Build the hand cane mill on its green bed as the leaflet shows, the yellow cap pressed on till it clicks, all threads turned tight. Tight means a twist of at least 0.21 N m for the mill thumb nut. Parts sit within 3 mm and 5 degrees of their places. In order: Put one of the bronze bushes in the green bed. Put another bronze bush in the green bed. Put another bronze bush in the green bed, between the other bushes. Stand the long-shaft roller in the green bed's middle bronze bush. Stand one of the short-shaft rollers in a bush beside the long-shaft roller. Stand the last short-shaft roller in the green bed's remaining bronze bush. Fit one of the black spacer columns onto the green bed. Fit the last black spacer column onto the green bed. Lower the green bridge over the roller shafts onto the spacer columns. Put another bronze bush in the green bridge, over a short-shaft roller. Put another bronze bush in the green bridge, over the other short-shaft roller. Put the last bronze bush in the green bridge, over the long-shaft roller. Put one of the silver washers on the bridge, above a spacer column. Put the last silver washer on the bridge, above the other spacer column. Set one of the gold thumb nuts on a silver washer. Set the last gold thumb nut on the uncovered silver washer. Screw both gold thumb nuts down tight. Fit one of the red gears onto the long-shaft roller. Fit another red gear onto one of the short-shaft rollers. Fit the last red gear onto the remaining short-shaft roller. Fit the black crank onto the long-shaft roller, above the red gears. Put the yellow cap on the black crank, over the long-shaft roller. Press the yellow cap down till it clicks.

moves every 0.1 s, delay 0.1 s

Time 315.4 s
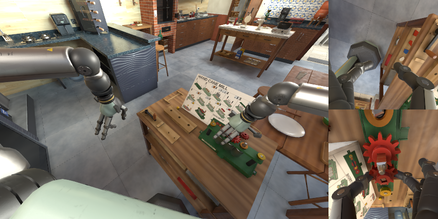C546 R589629333487598515426501432042t500469644i523577645m500529646r477587642e635535262 L444610335501600501554499584041t500531644i523398629m500471646r477398629e382523298

hold
hold
R499501499t500510498m500486497r500501499
Rt500499500m500499500r500501500
Rm500501500
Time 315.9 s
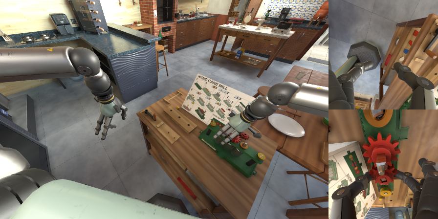C546 R589630333487598516425501433043t500469644i523577645m500529646r477585642e635535262 L444610335501600501554499584041t500531644i523398629m500471646r477398629e382523298

Rr500501499
R500500499t500500499
Rt500499500i500502499m500501500
Rt500496500i500503499m500504500
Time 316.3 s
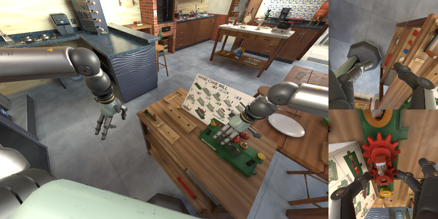C546 R589630333487598515425501433047t500467644i523578645m500532646r477586642e635535262 L444610335501600501554499584041t500531644i523398629m500471646r477398629e382523298

Rt500493500i500514493m500507500r500509494
Rt500492501i500517491m500508501r500512491
Rt500495501i500516490m500504501r500511492
Rt500498501i500510492m500501500r500509493
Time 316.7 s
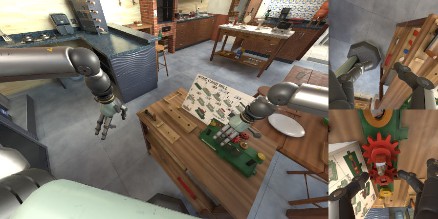C546 R589630333487598515425501433061t500460645i523595636m500539647r477596634e635535262 L444610335501600501554499584041t500531644i523398629m500471646r477398629e382523298

Rm500499500r500506495
R500491499i500504497m500500499
R501475498i500503497
R505466495497499497500r500502498e494479500
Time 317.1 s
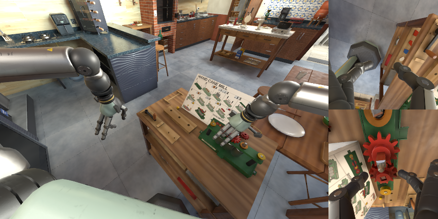C546 R589627333487598515426501433061t500459645i523597634m500539646r477601631e635534262 L444610335501600501554499584041t500531644i523398629m500471646r477398629e382523298

R510469491491497492500i500504497
R518475489489495490500i500504497m500500501
R526477490491493492500r500503497
R536483494495491495500i500504497e496485496
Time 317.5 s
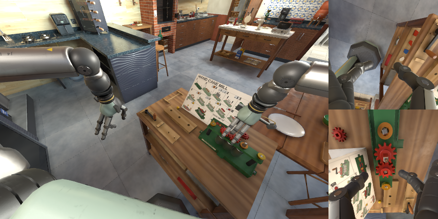C546 R597613329498600502430500428062t500459645i523599633m500539647r477601631e631524263 L444610335501600501554499584041t500531644i523398629m500471646r477398629e382523298

R547493499498489497500i500504496e501491492
R552504506500489499500e503501496
R551513512500489500500i500504497
R546521516500490499500i500503498
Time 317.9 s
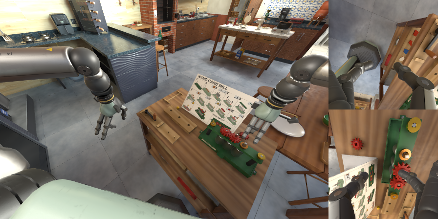C546 R615613331499600500441500419062t500459645i523599632m500539647r477601631e632522261 L444610335501600501554499584041t500531644i523398629m500471646r477398629e382523298

R541527518501490499500i500503497
R537534517501491499500
R531540515501492499500e495529522
R526543514501493499500i500503497e494535523
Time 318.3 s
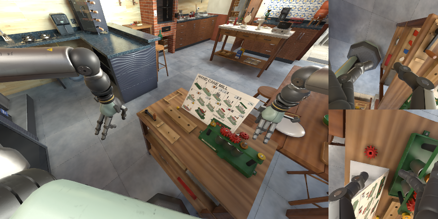C546 R634628339499600500455500411062t500459645i523600632m500539647r477601631e630531268 L444610335501600501554499584041t500531644i523398629m500471646r477398629e382523298

R526546513501493499500e492539523
R521542512501495499500e490536521
R514535507500497499500e492533517
R506522503
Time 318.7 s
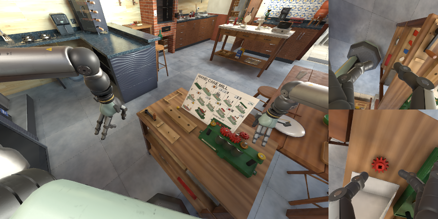C546 R644646344500600500462500407062t500459645i523600632m500539647r477601631e627546276 L443610335500600501554499584041t500531644i523398629m500471646r477398629e381523298

R502510500501499500500
hold
R499498498
hold
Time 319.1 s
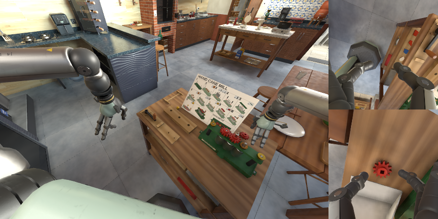C546 R644649345500600501463501407062t500459645i523600631m500539647r477601631e627549277 L443610335501600501554499584041t500531644i523398629m500471646r477398629e382523298

hold
hold
hold
R499499500
hold
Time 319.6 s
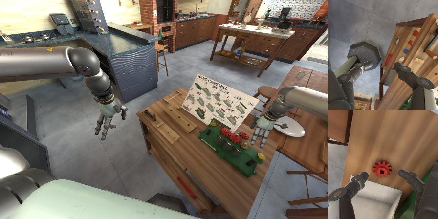C546 R644649345500600501463501407062t500459645i523600631m500539647r477601631e627549277 L444610335501600501554499584041t500531644i523398629m500471646r477398629e382523298

hold
R499499499
hold
R499500499500503500500
R495507501500516500500
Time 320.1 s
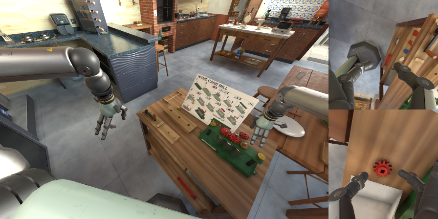C546 R644649345500600501461501408062t500459645i523600631m500539647r477601631e626549277 L444610335500600501554499584041t500531644i523398629m500471646r477398629e382523298

R492516504500530500500
R491522505499535500500
R492524505499532500500
R494522503500518500500
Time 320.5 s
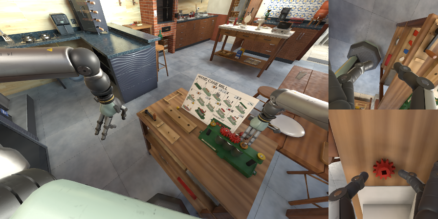C546 R641658348500600499424500435062t500459645i523600631m500539647r477601631e622557281 L444610335501600501554499584041t500531644i523398629m500471646r477398629e382523298

R497518500t500502500i500503498m500498500r500502498
R500509498501501500500t500505500m500495500
Rt500508500m500491500
R500500498t500511500m500489500
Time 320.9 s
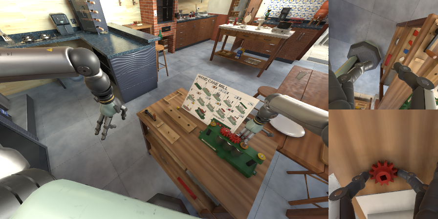C546 R640663348500600500420500439054t500463645i523602630m500535647r477600632e621561282 L444610335501600501554499584041t500531644i523398629m500471646r477398629e382523298

Rt500502499m500497499
R500500499t500508498i500497502m500487497r500501499
Rt500514496i500494505m500477493r500498502
Rt500519495i500494505m500470490r500495504
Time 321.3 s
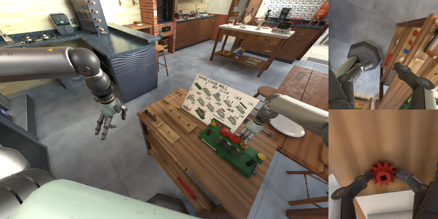C546 R640663348500600500421500439046t500467645i523601631m500531646r477599632e621561282 L444610335501600501554499584041t500531644i523398629m500471646r477398629e382523298

Ri500494505m500472491r500494505
Rt500520495i500494505m500471491r500494505
Ri500493505r500494504
Ri500493504
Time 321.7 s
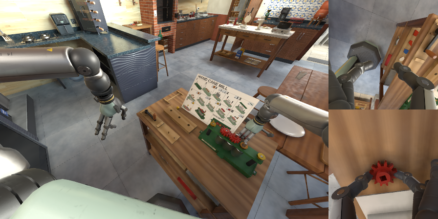C546 R640663348500600500421500439043t500469644i523592637m500529646r477591639e621561282 L444610335501600501554499584041t500531644i523398629m500471646r477398629e382523298

Ri500493504
R500497498i500493504m500471490
R504486494i500493504r500503498
R508472489i500493504
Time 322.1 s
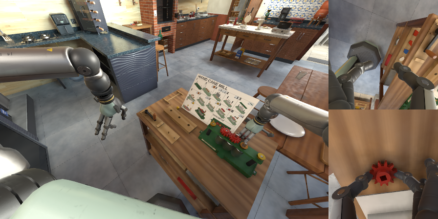C546 R641661347500600500421500439042t500469644i523584642m500529646r477585643e623559281 L444610335501600501554499584041t500531644i523398629m500471646r477398629e381523298

R508462481
R504457475
R498454472500499500500
R491452473e518470470
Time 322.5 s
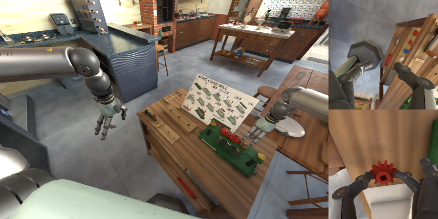C546 R643644338500600501421501439042t500469644i523579645m500529646r477585642e633549268 L443610335500600501554499584041t500531644i523398629m500471646r477398629e381523298

R484453475e512468474
R478453477e507468478
R471458479499499500500e503471483
R464462480e500473487
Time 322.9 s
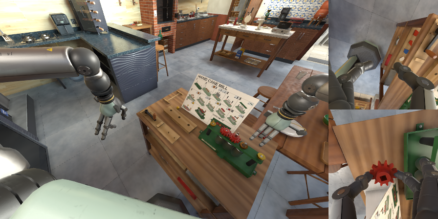C546 R634624328501600501422501438042t500469644i523579645m500529646r477585642e638535256 L443610335500600501554499584041t500531644i523398629m500471646r477398629e381523298

R457470481499499501500e498476491
R452477483499499501500e496480496
R448481485e493483503
R449485487499499500500e490481507
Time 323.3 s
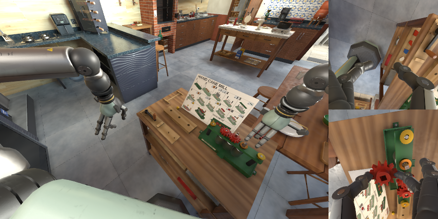C546 R617615321501600500422501437042t500469644i523579645m500529646r477585642e638528253 L444610335500600501554499584041t500531644i523398629m500471646r477398629e382523298

R458492491e490484509
R471498493500499501500e493492508
R484500496
hold
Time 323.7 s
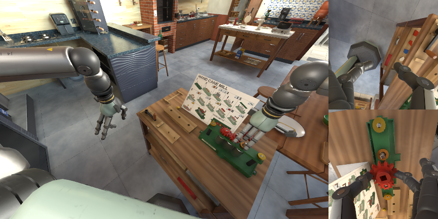C546 R601612318501600500423501436042t500469645i523579645m500529646r477585642e635522255 L444610335501600501554499584041t500531644i523398629m500471646r477398629e382523298

hold
hold
R505508496500499500500
R509517492500498500500
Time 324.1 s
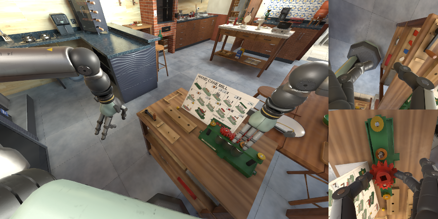C546 R602614317501600500423501436042t500469645i523579645m500529646r477586642e635522255 L444610335501600501554499584041t500531644i523398629m500471646r477398629e382523298

R510519491
R509515492500499500500
R507511494
R503508497
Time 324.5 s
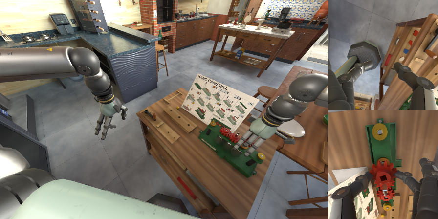C546 R605621315500600500425500434042t500469645i523579645m500529646r477586642e637527253 L443610335500600501554499584041t500531644i523398629m500471646r477398629e381523298

R501508498
R500508498
R500504499
R500501499
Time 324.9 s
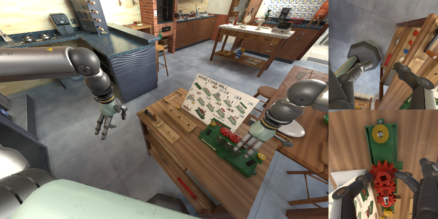C546 R606624314500600500425500434042t500469645i523579645m500529646r477586642e638528253 L444610335501600501554499584041t500531644i523398629m500471646r477398629e382523298

hold
hold
R500502499500503500500
R500506499500505500500
R500508499500501500500
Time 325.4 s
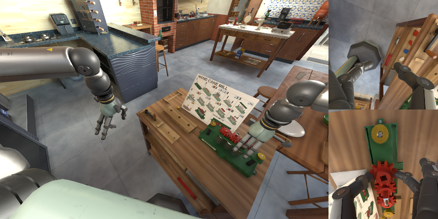C546 R606626314500600500423500436042t500469644i523579645m500529646r477586642e638529253 L444610335501600501554499584041t500531644i523398629m500471646r477398629e382523298

R500508500501496500500
R500504500501496500500
R500501499
hold
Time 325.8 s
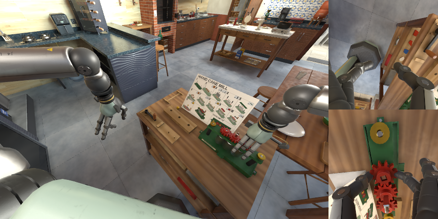C546 R606628314500600500425500434042t500469644i523579645m500529646r477586642e638530254 L444610335501600501554499584041t500531644i523398629m500471646r477398629e382523298

hold
hold
Lt500506503i500504503m500493502r500503503
Lt500521505i500513510m500479504r500512510
Lt500536502i500522514m500469502r500522514
